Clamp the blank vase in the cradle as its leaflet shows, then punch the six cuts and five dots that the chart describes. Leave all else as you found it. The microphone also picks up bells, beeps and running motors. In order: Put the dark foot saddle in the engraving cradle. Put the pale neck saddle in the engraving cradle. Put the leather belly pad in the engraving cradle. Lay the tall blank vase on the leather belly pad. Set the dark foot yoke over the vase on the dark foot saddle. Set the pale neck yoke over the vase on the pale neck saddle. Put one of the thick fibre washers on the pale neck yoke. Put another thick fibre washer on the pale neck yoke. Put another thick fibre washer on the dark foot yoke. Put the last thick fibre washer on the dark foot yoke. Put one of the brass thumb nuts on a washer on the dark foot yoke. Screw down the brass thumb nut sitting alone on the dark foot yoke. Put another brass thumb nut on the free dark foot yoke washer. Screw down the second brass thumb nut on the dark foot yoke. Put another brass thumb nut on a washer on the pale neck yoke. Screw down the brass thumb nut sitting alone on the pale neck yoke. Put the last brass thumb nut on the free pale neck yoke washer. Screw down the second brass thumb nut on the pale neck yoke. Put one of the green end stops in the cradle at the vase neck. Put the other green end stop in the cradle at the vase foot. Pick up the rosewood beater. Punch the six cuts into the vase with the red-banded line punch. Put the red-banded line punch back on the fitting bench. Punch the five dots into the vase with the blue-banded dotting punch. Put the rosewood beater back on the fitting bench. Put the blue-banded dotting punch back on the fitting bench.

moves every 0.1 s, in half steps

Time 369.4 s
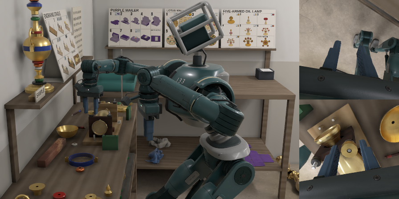C515 R433636691500600499405500531039e463593759 L500623574500600500476500597032e558594536

R501500502500476500500
R501498502500434500500
R501498502500400500500
R501500502500390500500
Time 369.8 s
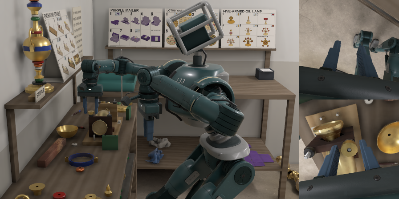C515 R433636691500600499400500491039e463594759 L500623574500600500476500597032e559594536

R501500502500390500500
R500500500500388500500
R500500500500390500500e500498500
R500500500500388500500
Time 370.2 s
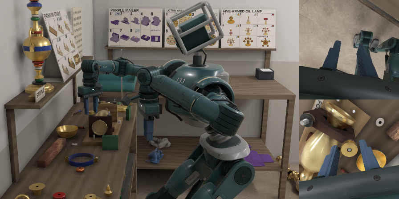C515 R433636691500600500436500423039e463595759 L500623574500600500476500597032e559594536

R501500502500388500500
R501502502500388500500
R501500502500388500500
R500498500500390500500
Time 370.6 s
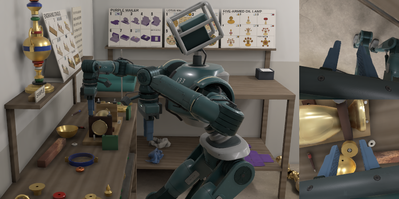C515 R434636691500600500511500401039e463595759 L500623574500600500476500597032e559594536

R498500501500388500500
R498502501500388500500
R498500501500412500500e501496502
R500500500500456500500
